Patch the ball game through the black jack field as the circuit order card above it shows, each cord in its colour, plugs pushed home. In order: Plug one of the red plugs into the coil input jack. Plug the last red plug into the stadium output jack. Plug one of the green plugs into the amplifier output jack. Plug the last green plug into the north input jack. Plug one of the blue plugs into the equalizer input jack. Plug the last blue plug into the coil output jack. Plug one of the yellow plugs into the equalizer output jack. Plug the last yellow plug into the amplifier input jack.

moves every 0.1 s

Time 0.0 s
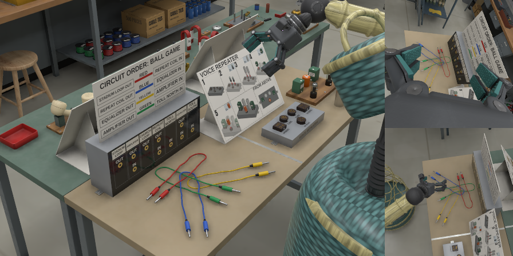C533 R548667599426565484460477589112e703654574

R499500499500500500460
R493507498499498500460
R482519497498496500460
R472529497498495500460
R467535496497493500476
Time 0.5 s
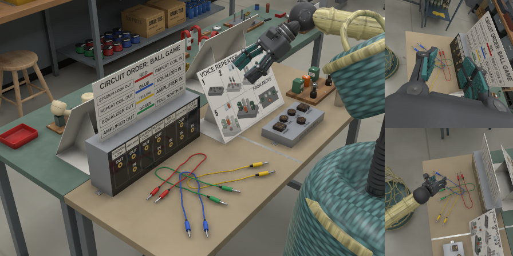C533 R539677598427565477455480587055e698651577

R466538494497492500500
R466539494497492500500e466496519
R465539495496493500500e465500520
R465538495496493501500e462502520
R465538494497492501500e460504520
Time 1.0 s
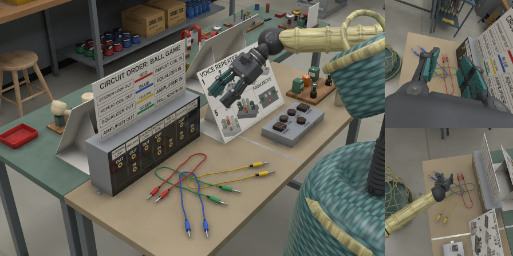C533 R521698595432562462442485580050e678649587

R465538494497492500500e459506519
R465539495497493500500e456510519
R465538495497493500500e455514518
R465538494496493499500e454517517
R465538494496493499500
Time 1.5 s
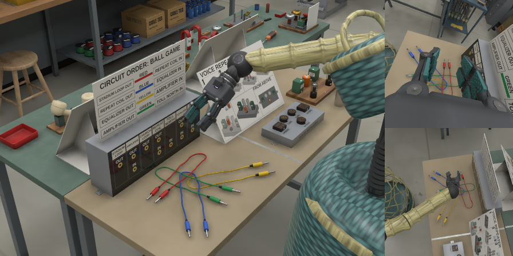C533 R502719593439560448431492572050e654654597

R465538494497493500500
R466538495497493500500
R465538495497493499500
R466538495497493499500e452526507
R466538494497493499500e452530505
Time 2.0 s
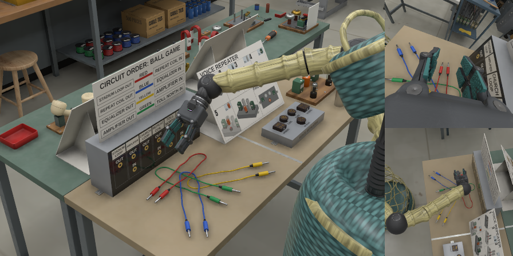C533 R483740590449558436421497561050e627666603

R467538494497493499500
R472536494498495500500
R478534495499497500500
R487530495500498500500
R494527495e490516499
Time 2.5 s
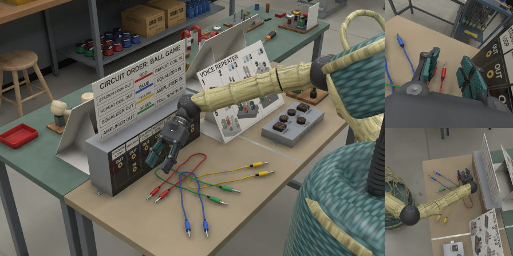C533 R471759587455556430416500554050e606679603

R497521497e497515500
R499513498e498508500
R500504499e499500500
R501502499e501500500
Re501500500
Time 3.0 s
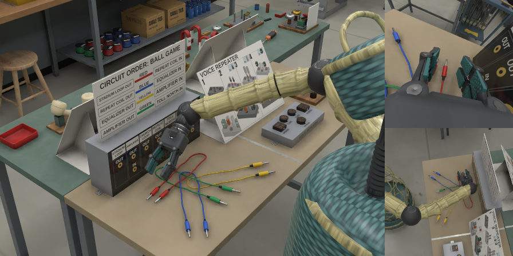C533 R471764587454556431416500555050e605683603

hold
hold
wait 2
R499499499
hold
hold
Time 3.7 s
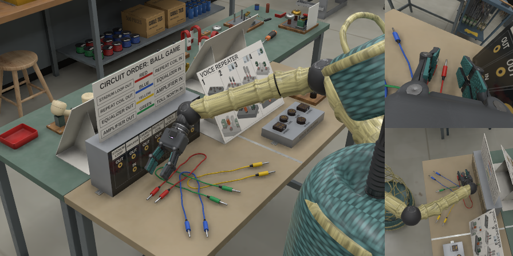C533 R471764587454556431416500555050e605683603

R499501499500500500486
R497510497500499500500
R494520495500497500500
R494524495
R496522497500499500500
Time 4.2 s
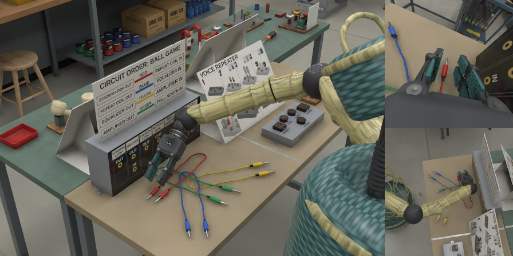C533 R469771585456556429415500552036e600687602

R498517498500499500500
R500513499e497511499
R499509499e500508499
R500506500e499506500
hold
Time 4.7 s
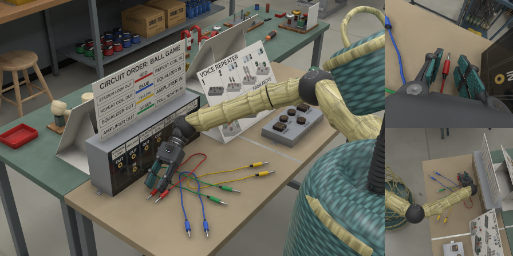C533 R469777585457556429414500551036e598692601

R500501499
hold
hold
R500500500500500500464
hold
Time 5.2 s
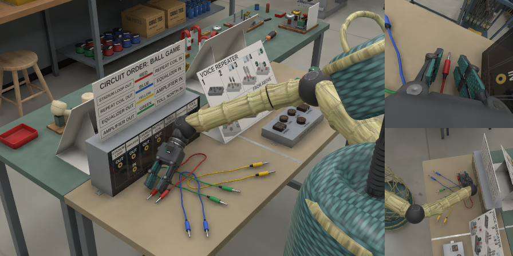C533 R469778585457556429414500552034e598692602

hold
hold
hold
hold
R501482502
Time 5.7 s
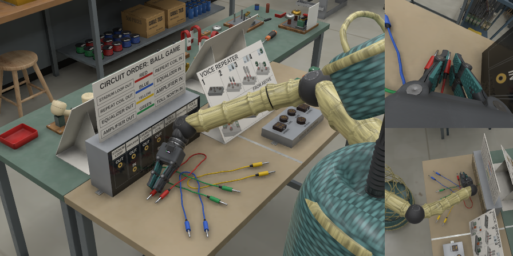C533 R469778585457556429414500552014e598692602

R503465504500501500500
R506461507500507500500
R509470507500513500500e532480505
R509482508500516500500e535485504
R509492508500518500500e532488503
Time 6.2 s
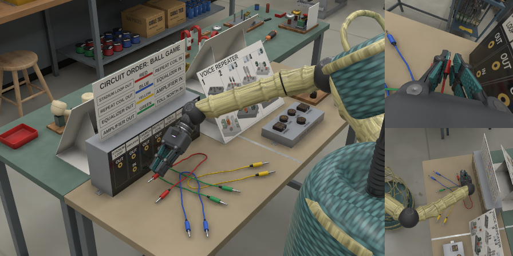C533 R472762589446556438424500565014e611681603

R508497507499519500500e531491502
R508497507499519500500e528489501
R509498506500519500500e527488500
R509497506500519500500
R509497507500519500500
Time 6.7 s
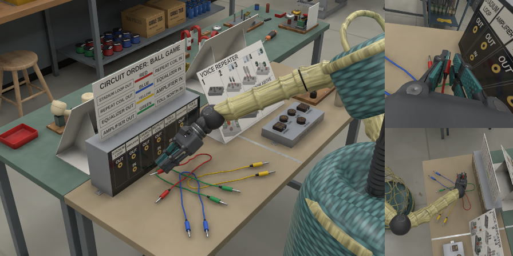C533 R477761592427556460452500588014e625675604

R509498507500519500500
R509498507500519500500
R509497507500519500500
R508497507501519500500
R508498506501519500500
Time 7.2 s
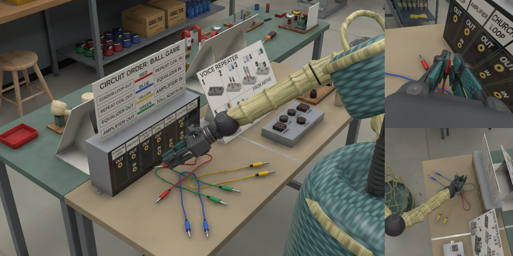C533 R481759597417555489486500599014e631663602

R508498506500519500500
R509497506500519499500
R509497506500519499500
R509498507500519499500e484474493
R509498507501519500500e483478494
